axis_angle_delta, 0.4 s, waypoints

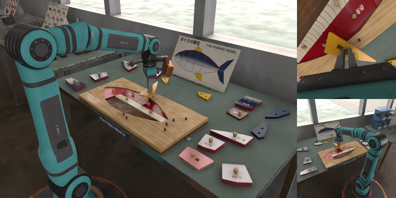R 579 -71 78, 0 0 -100, 70 71 0, 11. Base. Camera -371 -709 663, 72 49 -49, 55 -83 -3

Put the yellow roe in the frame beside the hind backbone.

position: -7.6 -2.5 0.0; rotation: 0.00 0.00 -1.00 47.3; gripper: 0.0
base: -0.1 0.0 0.0
